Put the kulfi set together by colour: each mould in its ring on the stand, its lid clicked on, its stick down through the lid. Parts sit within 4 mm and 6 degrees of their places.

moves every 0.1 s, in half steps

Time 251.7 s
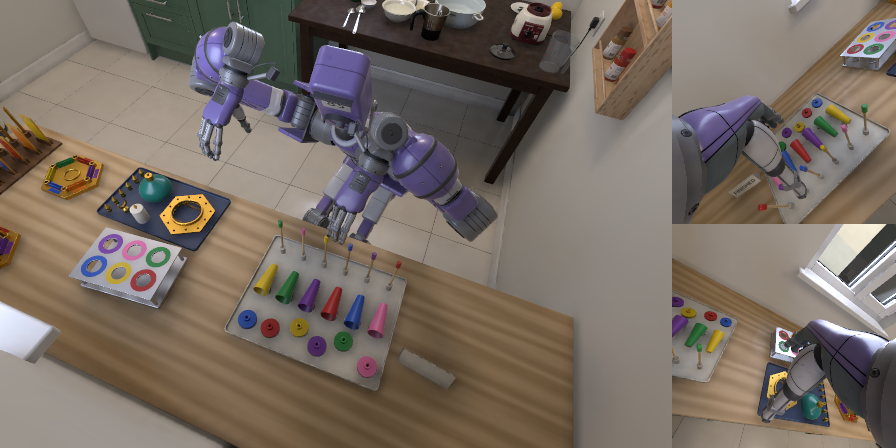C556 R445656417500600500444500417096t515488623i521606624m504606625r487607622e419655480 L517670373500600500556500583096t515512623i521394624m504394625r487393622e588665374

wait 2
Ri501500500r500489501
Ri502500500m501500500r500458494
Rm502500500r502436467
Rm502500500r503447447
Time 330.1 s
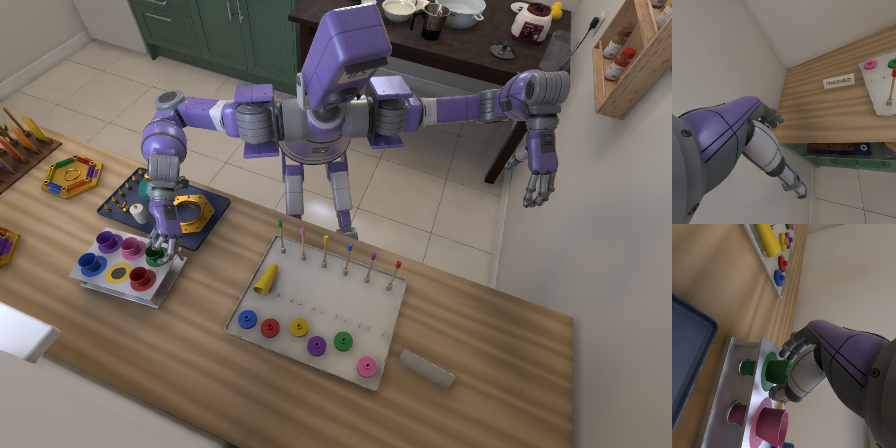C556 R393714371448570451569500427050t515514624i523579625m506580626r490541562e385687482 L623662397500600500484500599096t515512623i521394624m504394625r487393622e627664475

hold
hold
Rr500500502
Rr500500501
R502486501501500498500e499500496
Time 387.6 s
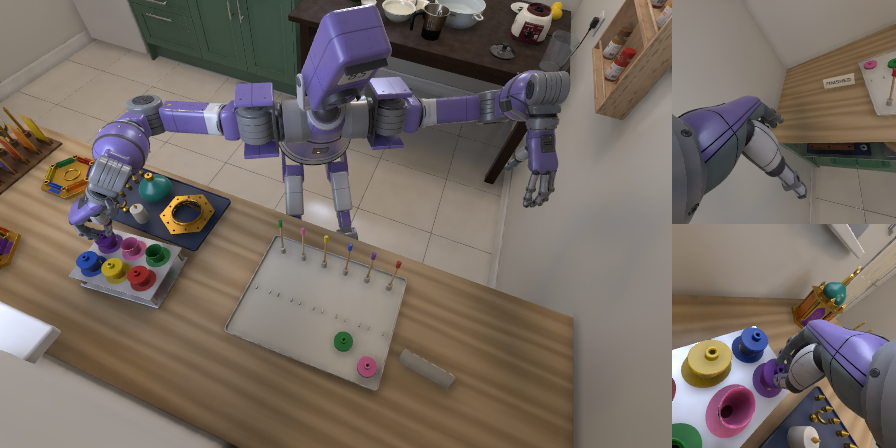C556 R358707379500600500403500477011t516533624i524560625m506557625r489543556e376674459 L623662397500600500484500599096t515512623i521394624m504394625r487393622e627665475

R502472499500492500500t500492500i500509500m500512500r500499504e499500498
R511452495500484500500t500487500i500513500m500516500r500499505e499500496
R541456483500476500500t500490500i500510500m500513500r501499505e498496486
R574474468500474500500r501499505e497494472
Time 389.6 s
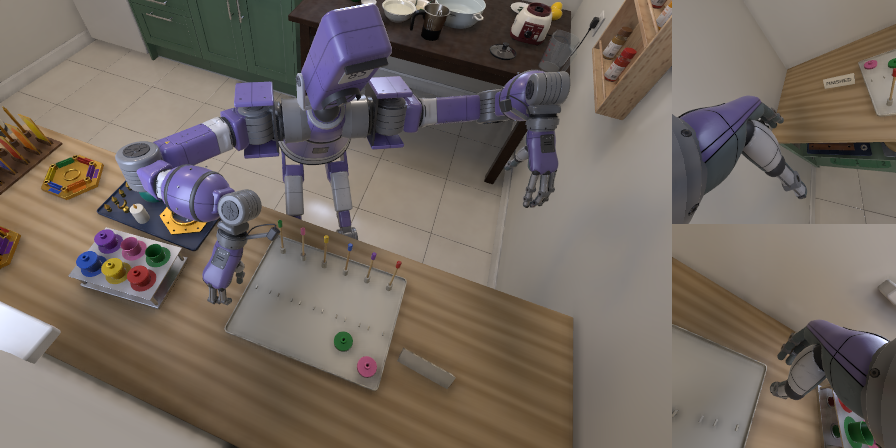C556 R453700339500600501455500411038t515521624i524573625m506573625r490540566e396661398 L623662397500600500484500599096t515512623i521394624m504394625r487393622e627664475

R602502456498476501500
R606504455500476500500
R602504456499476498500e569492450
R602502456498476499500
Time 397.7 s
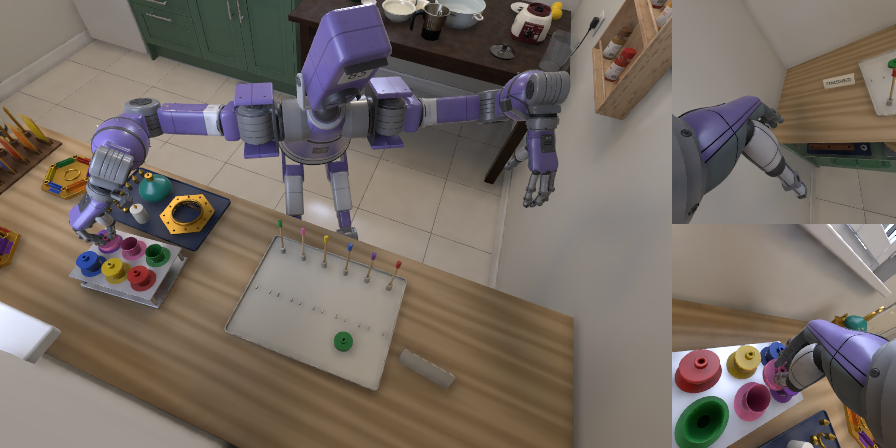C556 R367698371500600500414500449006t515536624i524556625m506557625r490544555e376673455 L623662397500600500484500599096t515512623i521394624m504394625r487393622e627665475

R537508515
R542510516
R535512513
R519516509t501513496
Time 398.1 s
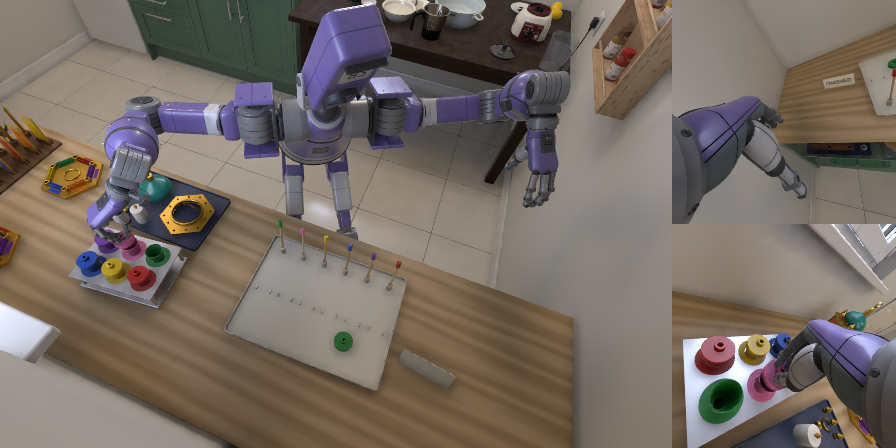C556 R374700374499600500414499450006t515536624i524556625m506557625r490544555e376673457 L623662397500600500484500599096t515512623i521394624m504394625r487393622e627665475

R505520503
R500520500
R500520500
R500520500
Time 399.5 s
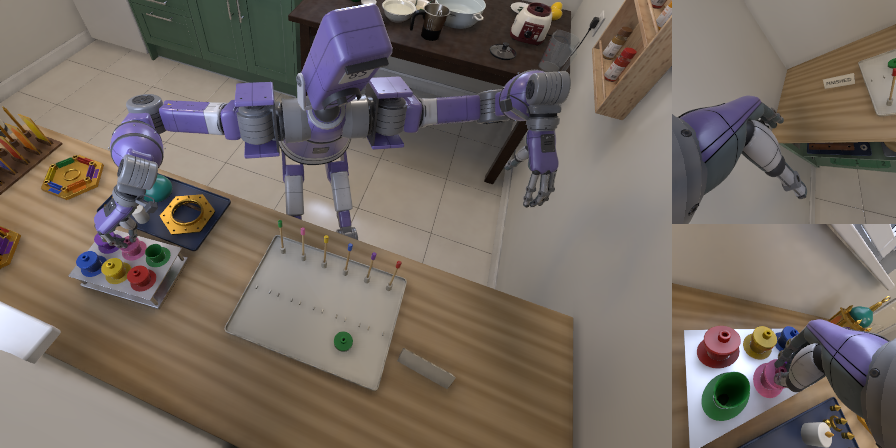C556 R375707374499600499414499450006t515535624i524556625m506557625r490544555e376674459 L623662398500600500484500599096t515512623i521394624m504394625r487393622e627665475

R498528501
R498532501
hold
hold
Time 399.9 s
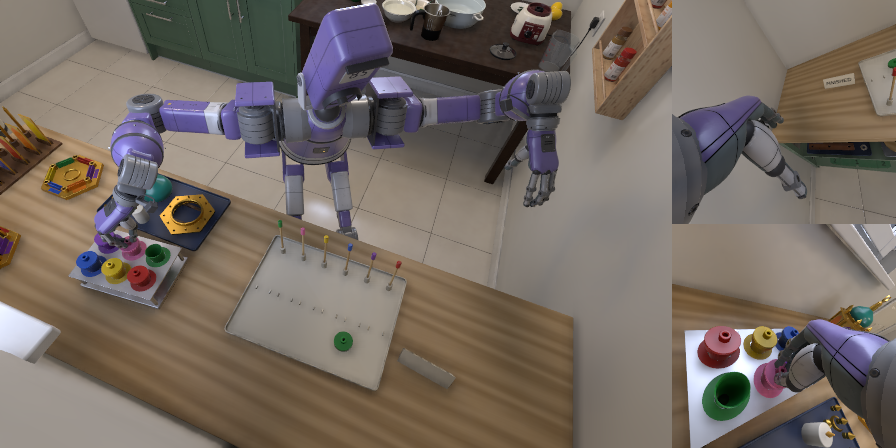C556 R375707374499600499414499450006t515536624i524556625m506557625r490544555e376674459 L623662398500600500484500599096t515512623i521394624m504394625r487393622e627665475

R498522501t501510497i499495498m500495498
R498514501t500504499i500498499m500498499
R498504501t500499500i500501500m500501500
R498498501i500502500m500502500
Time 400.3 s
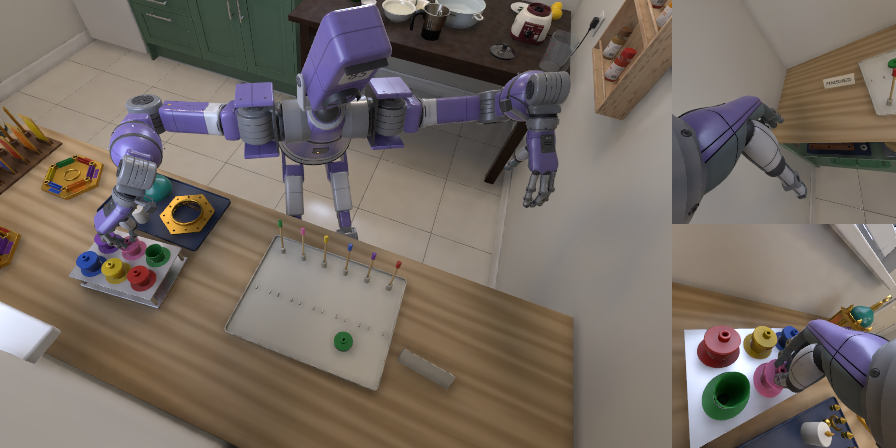C556 R375707374500600500414500450008t515535624i524557625m506558625r490544555e376674459 L623662397500600500484500599096t515512623i521394624m504394625r487393622e627665475

R500496500t500498500i500502500m500502500
R500492500t500498500i500502500m500502500
R504472499498496501500t500494500i500507500m500506500r500499502
R511452495500494500500t500489500i500512500m500511500r500498506
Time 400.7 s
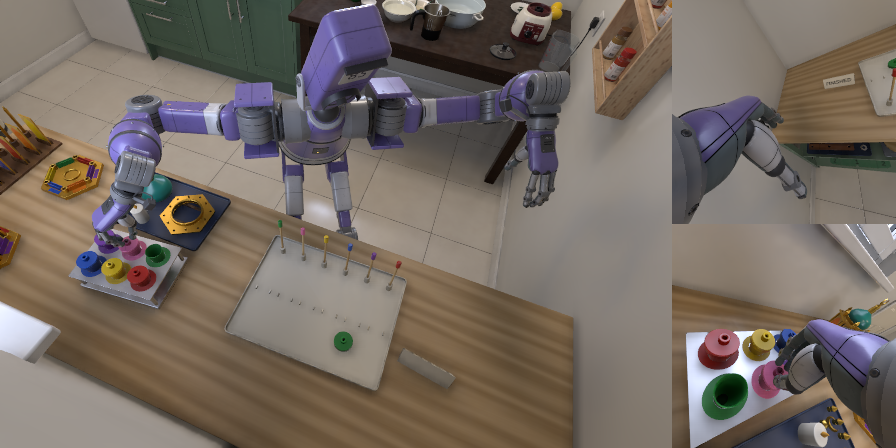C556 R376703374499600499414499448017t515530624i524562625m506562625r490543556e376673458 L623662397500600500484500599096t515512623i521394624m504394625r487393622e627665475

R543456484500490500500t500489500i500513500m500512500r500497506
R579474468500488500500t500492500r500498507
R597492461500488500500r500499505
R603502460500488500500
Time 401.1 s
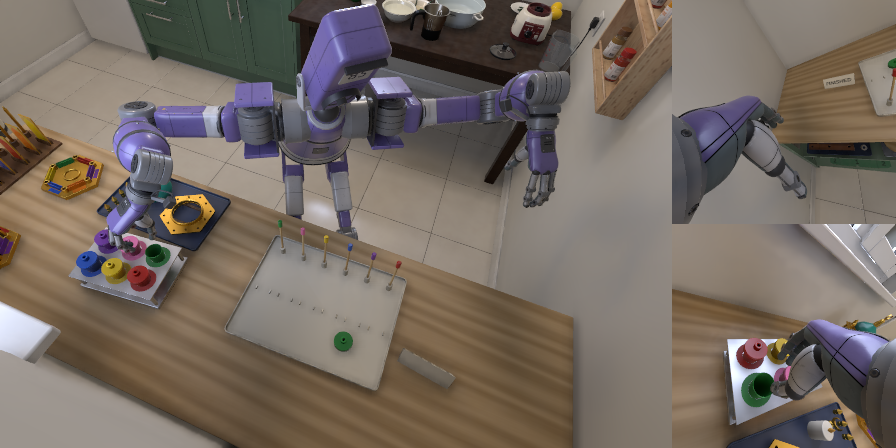C556 R389698369499600500418499442037t515521624i524573625m506573625r490540564e376671448 L623662397500600500484500599096t515512623i521394624m504394625r487393622e627665475

R607504459500488500500r500500502
R605504459500488500500
R603504460500490500500
R605506459502490499500e530476403 Le500498500
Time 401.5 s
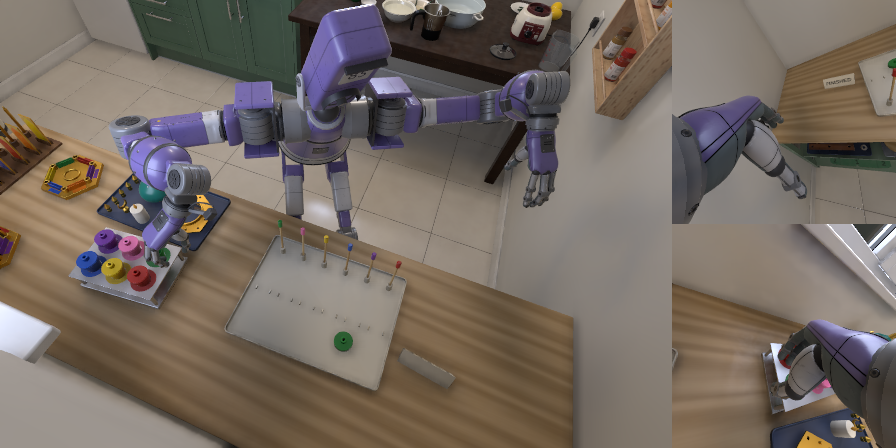C556 R412699360499600499423499436038t515520624i524573625m506573625r490540566e379667428 L623662397500600500484500599096t515512623i521394624m504394625r487393622e627665475

R607506459501488498500
R605502459499488498500
R607506459500488500500
R605504459500488500500
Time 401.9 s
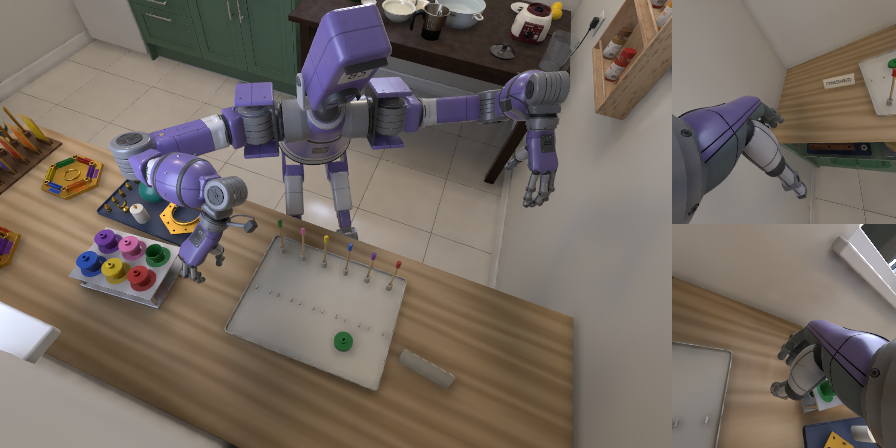C556 R438700351499600500430499429038t515520624i524573625m506573625r490540566e389662408 L623662397500600500484500599096t515512623i521394624m504394625r487393622e627665475

R607506459500488500500
R607506459499488498500e572478423
R607506459499488498500e578458436 Le499498504
R603504460499488498500e582458443
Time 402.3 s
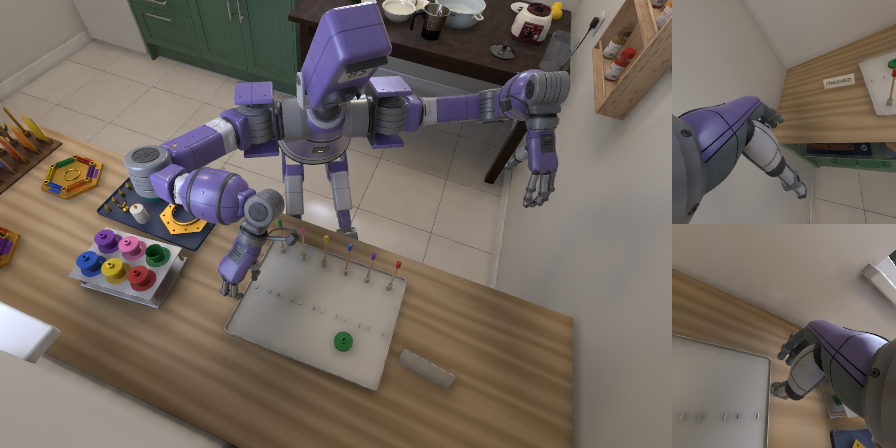C556 R458701343499600500436500423038t515520624i524573625m506573625r490540566e405657391 L623662397500600500484500599096t515512623i521394624m504394625r487393622e627664475

R603502460498490501500e585474446
R605502459498490501500e588488449
R605504459499488498500e591496455
R605504459499488498500e592498463
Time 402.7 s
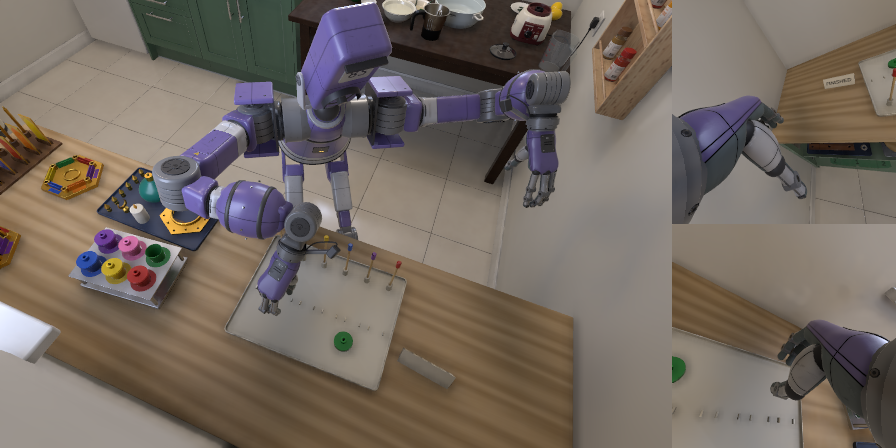C556 R481702334499600500442500419038t515520624i524573625m506573625r490540566e424653380 L623662397500600500484500599096t515512623i521394624m504394625r487393622e627664475

R605504459498488499500e595500468
R604506462498488501500e595506475
R605506459500488500500e599504482
R601512460499488498500e598508488
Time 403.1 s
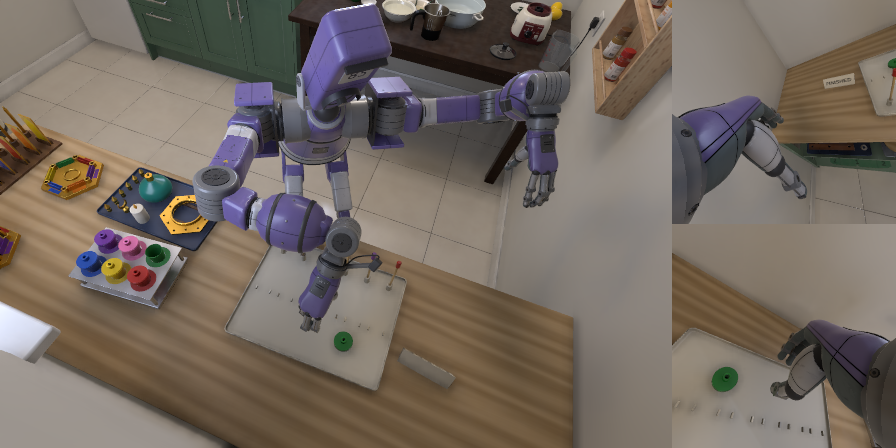C556 R506703325499600501450500413038t515520624i524573625m506573625r490540566e446654374 L623662397500600500484500599096t515512623i521394624m504394625r487393622e627665475

R590530465498488499500
R575548471498488499500
R545554482
R516548491500496500500
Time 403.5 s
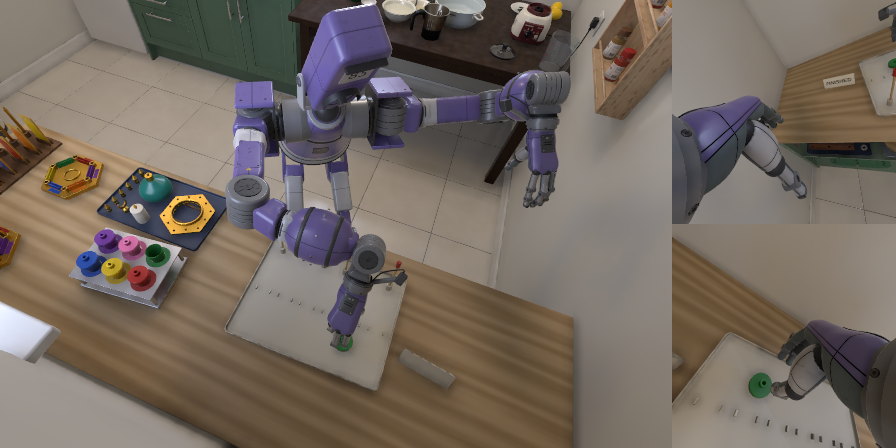C556 R520712320499600500456500410038t515520624i524573625m506573625r490540566e461659373 L623662397500600500484500599096t515512623i521394624m504394625r487393622e627665475

R501530498
R498510499
hold
hold
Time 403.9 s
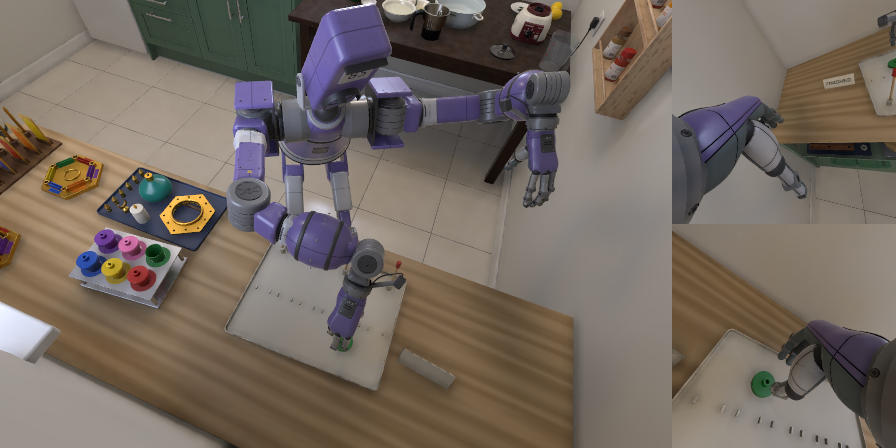C556 R520715319499600500456500410038t515520624i524573625m506573625r490540566e462661373 L623662397500600500484500599096t515512623i521394624m504394625r487393622e627665475

R499518502499498498500t500503500i500498500m500497500
R499538504t500505500i500495500m500495500
R499554504t500505500
R501554502t500504500i500495500m500495500
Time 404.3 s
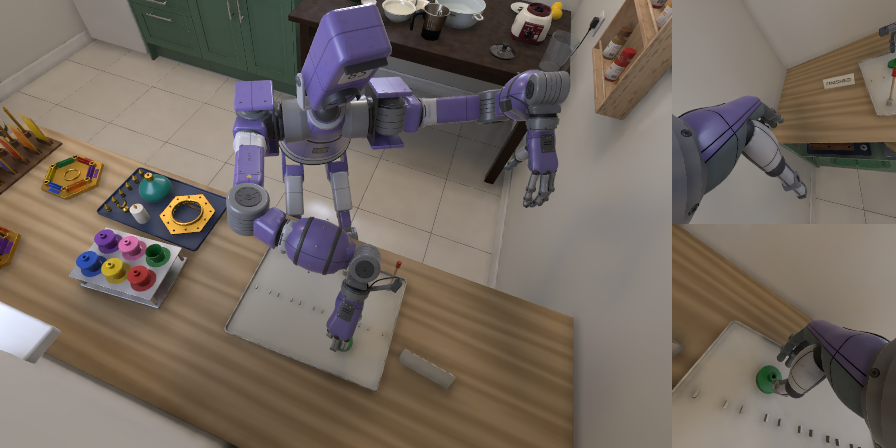C556 R519722320500600500457500410030t515524624i524569625m506569625r490540566e461665373 L623662397500600500484500599096t515512623i521394624m504394625r487393622e627665475

R501546502t500504500i500495500m500495500
R500534500t500504500i500495500m500495500
R500518500t500504500i500495500m500495500
R500506500t500504500i500495500m500495500
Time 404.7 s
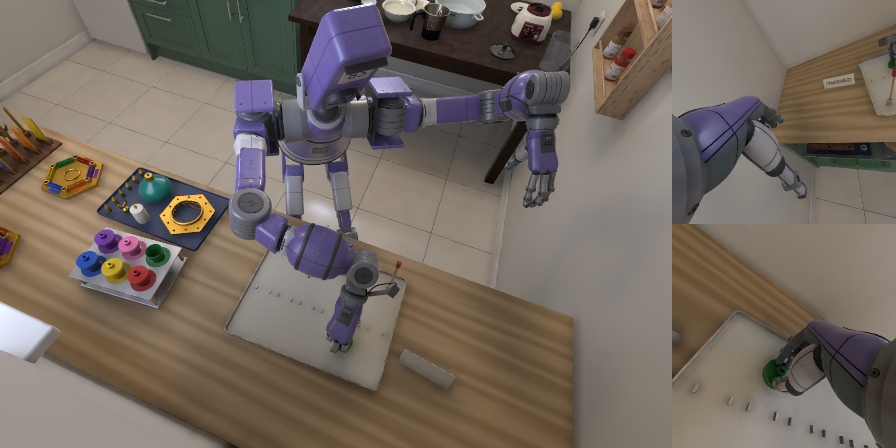C556 R520729320500600500457500410020t515529624i524564625m506563625r490540566e461670372 L623662397500600500484500599096t515512623i521394624m504394625r487393622e627665475

Rt500504500i500495500m500495500
Rt500504500i500495500m500495500
Rt500504500i500495500m500495500
Rt500505500i499495500m500495500
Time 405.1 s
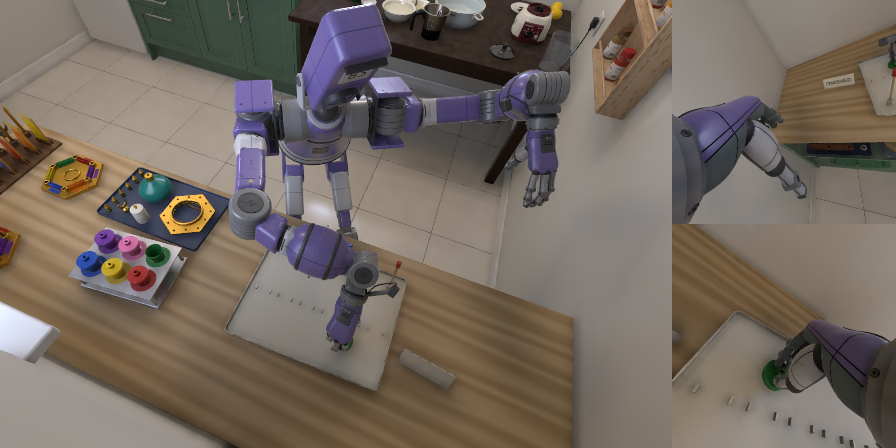C556 R520729320500600500457500410010t515533625i524558626m506557626r490540566e461670372 L623662397500600500484500599096t515512623i521394624m504394625r487393622e627665475

Rt500499500i499495500m501500500
Rt500504499i499498499m500498499
Rt500510497i499497498m500496497r500500499
Rt501513496i499497498m500495497r500500497
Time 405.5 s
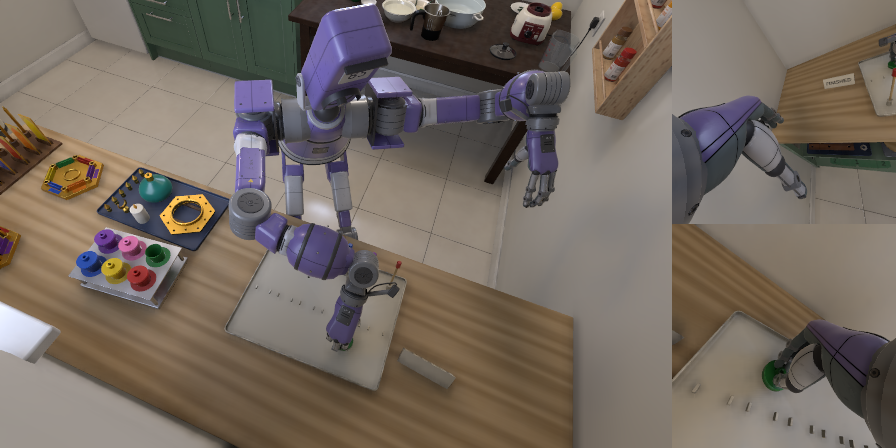C556 R520729320500600500457500410008t515533625i524556625m506556625r490540565e461670372 L623662397500600500484500599096t515512623i521394624m504394625r487393622e627665475

hold
Ri499495499m500495498r500500497
R500496500t500510497r500500497
R500476500i499494498m499494498
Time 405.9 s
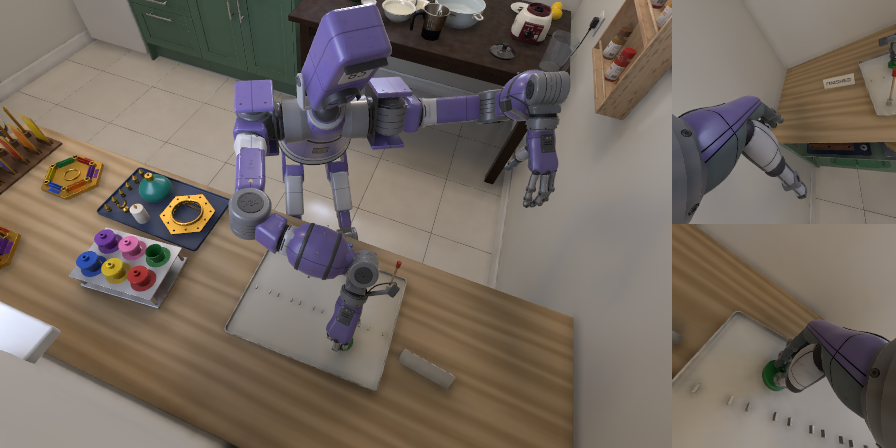C556 R519729320500600500457500410007t516535624i524557626m507557625r490540561e461670372 L623662397500600500484500599096t515512623i521394624m504394625r487393622e627665475

R498450501r500500497
R494424502
R487410506r500501497e482450503
R470406510e464442506
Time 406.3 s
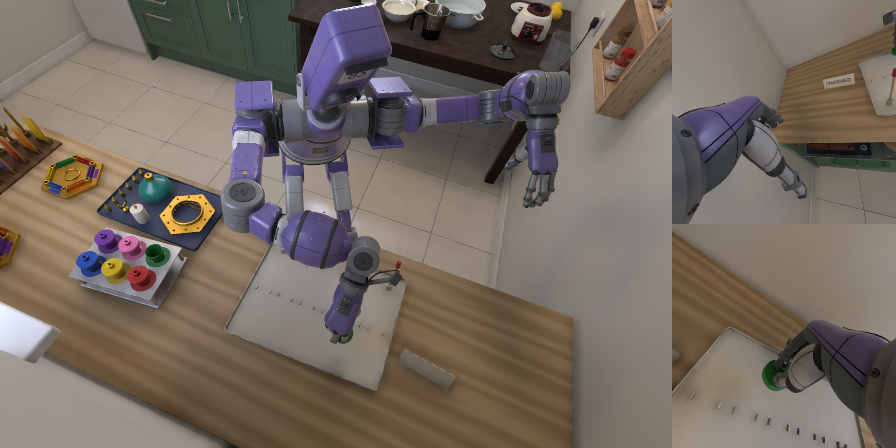C556 R518712321500600500457500410007t516534624i524556625m506556625r490541558e459662373 L623662397500600500484500599096t515512623i521394624m504394625r487393622e627665475

R450412515500498500500
R425434522r500501498
R410460528t499512496i499494498m500494497
R403480530t500513496m500493497r500501499
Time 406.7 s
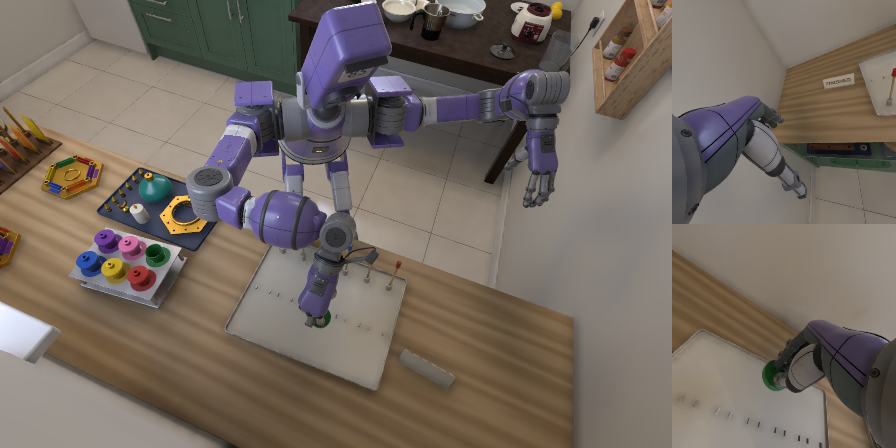C556 R501699326500600499458500409007t516535624i524556625m506556625r490542556e443654374 L623662397500600500484500599096t515512623i521394624m504394625r487393622e627664475

R397492534t500514496i498493498r500501500e396494528
R397498534e397496534
R399500531e405506538
R397500532i499493497e405506546
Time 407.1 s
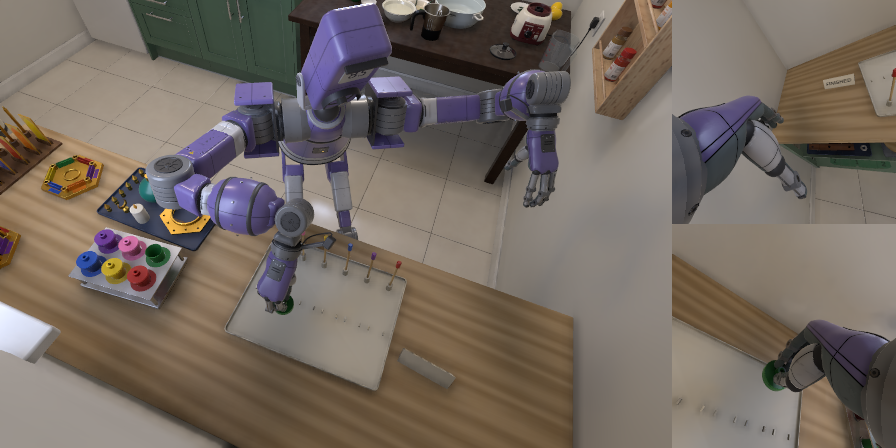C556 R479699333500600499458499409006t516535624i524556626m506556625r490543556e420654381 L623662397500600500484500599096t515512623i521394624m504394625r487393622e627664475

R399502533t500512496i499494497e407508554
R397500534t500514495i499493497e409510562
R399500531
R397498532
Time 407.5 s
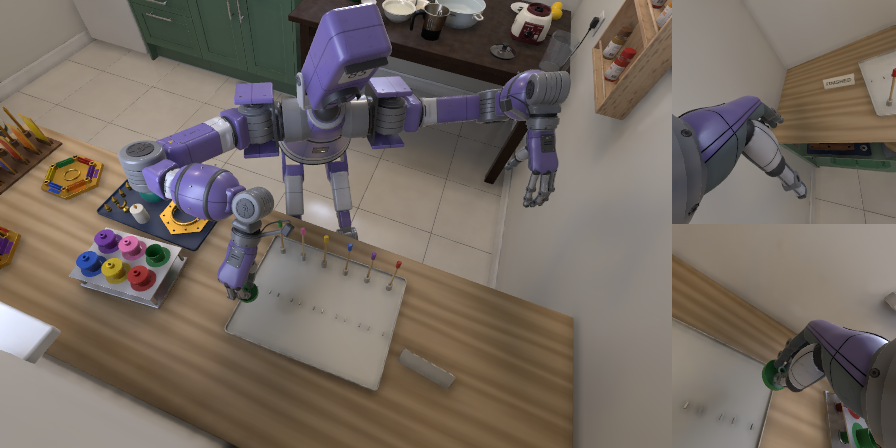C556 R457699340501600499458500409006t516535624i524556625m506556626r490543556e401657394 L623662397500600500484500599096t515512623i521394624m504394625r487393622e627664475

R399500531
R397500532
R397500534
R395500534
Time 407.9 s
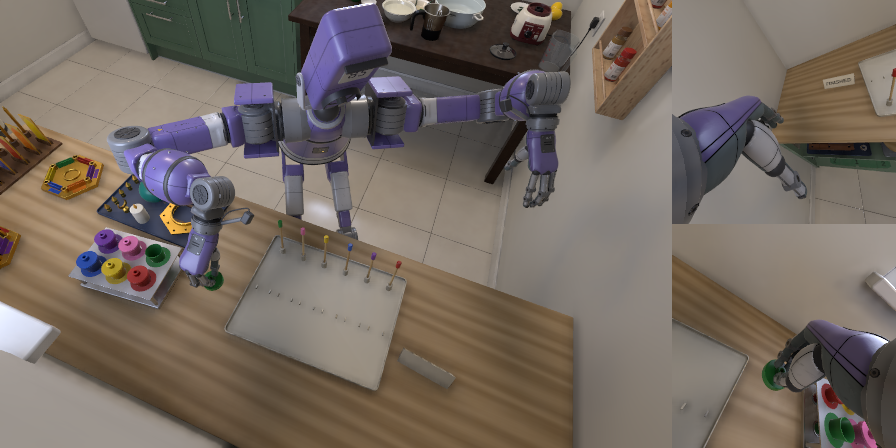C556 R435699347500600500458500409006t516535624i524556625m506556626r490543556e386662412 L623662397500600500484500599096t515512623i521394624m504394625r487393622e627664475

R399498531
R397500532
R399500531
R395500532
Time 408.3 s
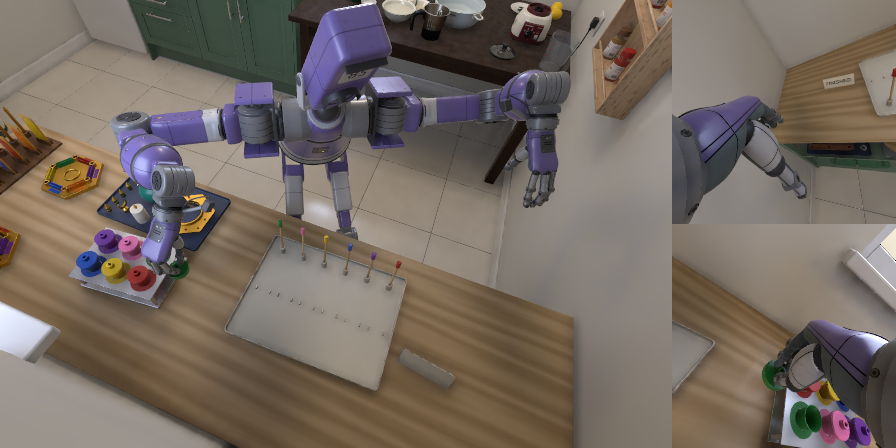C556 R412699354500600500458500409006t516535624i524556625m506556626r490543556e378668433 L623662397500600500484500599096t515512623i521394624m504394625r487393622e627664475

R401500533e486530580 Le502500499
R404498530
R412498528
R430500523
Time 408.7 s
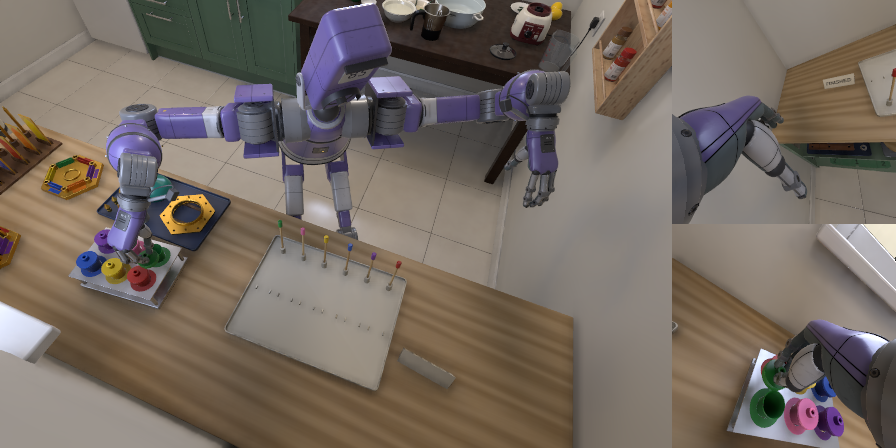C556 R394698360500600500458500409006t516535624i524556625m506556626r490543556e376673448 L623662397500600500484500599096t515512623i521394624m504394625r487393622e627664475

R450500515
R475500509
R492500502
hold
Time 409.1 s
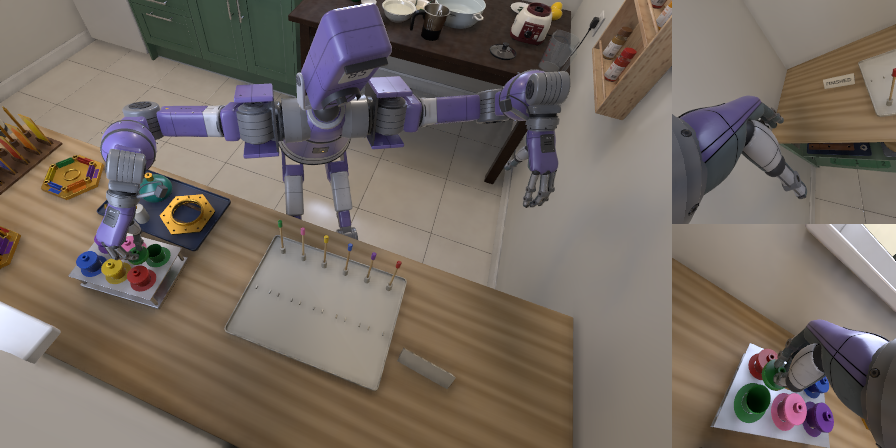C556 R387698362500600500458500409006t516535624i524556625m506556626r490543556e376674453 L623662397500600500484500599096t515512623i521394624m504394625r487393622e627664475

hold
R511502518500502500500
R521506534
R524508537
